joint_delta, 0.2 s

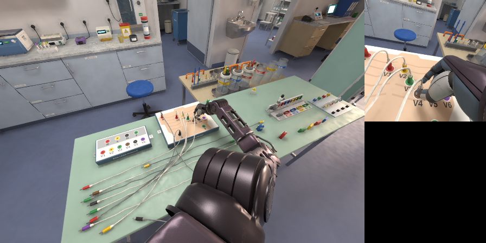R joints -26 42 45 91 56 -54 30, 335 -564 930, 36 27 -89, 59 -80 0, 7, tips 13 25 105, 13 53 105, 5 37 60, -8 34 53, -18 33 49. Torso joints 761. Base. Head -56 48. Camera 93 -70 1481, 37 -56 -74, -83 -55 0

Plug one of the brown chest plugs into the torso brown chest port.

R496533475544408443567493t499505500i500495500m500500502r500500502l501500501 B500500500
